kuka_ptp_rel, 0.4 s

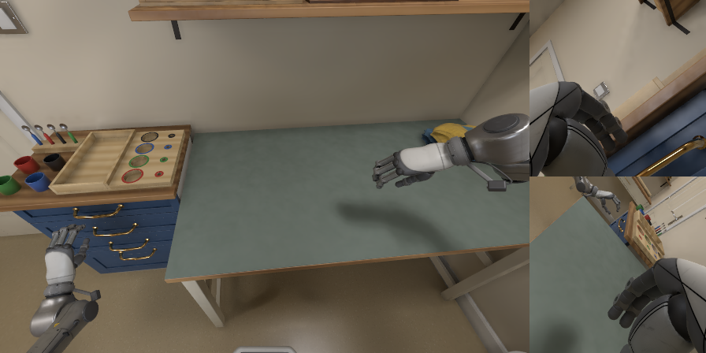R joints 77 94 -106 106 -22 36 65, 538 -341 956, 30 10 -95, 4 99 12, 39, tips 14 23 134, 25 79 135, 7 79 135, -11 79 131. L joints -15 39 -10 81 51 49 -10, 498 598 744, 94 19 -30, -29 -6 -95, 40, tips 14 -22 134, 25 -79 135, 6 -79 135, -11 -80 131. Torso joints 701. Base. Head 0 46. Camera 134 0 1401, 69 0 -72, 0 -100 0

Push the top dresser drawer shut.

R: PTP_REL {A1 0.10, A2 -0.01, A3 -0.01, A4 -0.04, A5 -0.04, A6 0.07, A7 0.11}
L: PTP_REL {A1 -7.87, A2 1.01, A3 3.72, A4 9.72, A5 1.55, A6 -5.02, A7 -2.08}
L: GRIP(46.7)
L: SET_thumb({thumb_x -0.5, thumb_y 3.1, thumb_z -0.1})
L: SET_index({index_x 0.1, index_y -3.3, index_z -0.1})
L: SET_middle({middle_x -0.1, middle_y -3.2, middle_z -0.1})
L: SET_ring({ring_x 0.0, ring_y -3.0, ring_z 0.0})
